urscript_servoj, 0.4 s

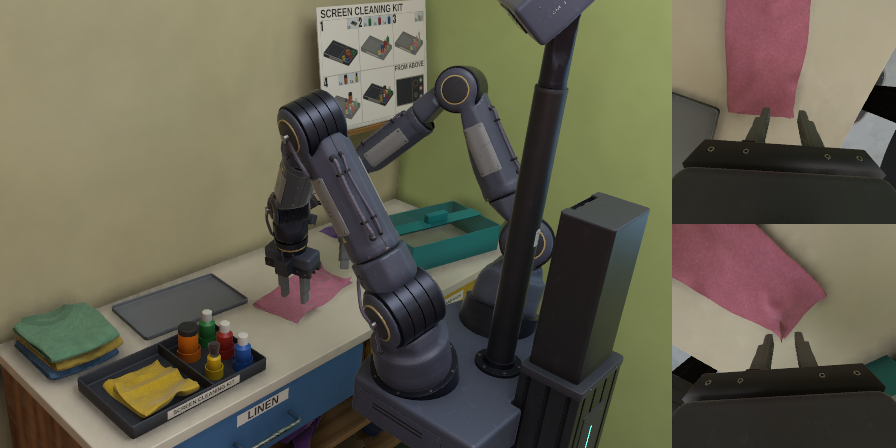R joints -28 42 -15 101 -13 44 -22, 458 -91 61, 0 0 -100, 74 -67 0, 30. L joints -12 33 -1 114 -18 35 -50, 419 107 59, 3 -16 -99, -97 -23 0, 39. Torso joints 502. Base. Camera -549 1070 854, 61 -68 -41, -72 -69 7
servoj([-0.4925, 0.7276, -0.2655, 1.7669, -0.2324, 0.7714, -0.3816]) # right
rq_move(185) # right
servoj([-0.2104, 0.5740, -0.0122, 1.9823, -0.3228, 0.6113, -0.8745]) # left
rq_move(164) # left
set_torso([0.502])
set_base([0.000, 0.000, 0.0000])

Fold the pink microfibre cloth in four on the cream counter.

servoj([-0.4712, 0.6493, -0.3012, 1.7499, -0.2064, 0.8297, -0.3358]) # right
servoj([-0.3612, 0.5675, -0.1004, 1.9260, -0.2997, 0.6736, -0.5789]) # left
rq_move(140) # left
set_base([0.000, 0.000, 0.0001])
